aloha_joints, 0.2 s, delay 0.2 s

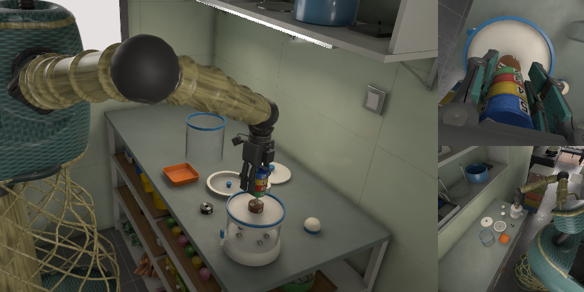R joints 137 61 25 115 -78 -63 -75, 637 -429 237, 0 0 -100, 91 41 1, 45. Torso joints 780. Base. Camera 162 -1319 884, 32 82 -47, 94 -33 7
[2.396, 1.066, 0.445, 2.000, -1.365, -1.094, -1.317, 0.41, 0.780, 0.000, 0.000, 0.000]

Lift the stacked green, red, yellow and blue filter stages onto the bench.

[2.516, 1.072, 0.461, 2.001, -1.288, -1.216, -1.338, 0.32, 0.779, 0.000, 0.000, 0.000]
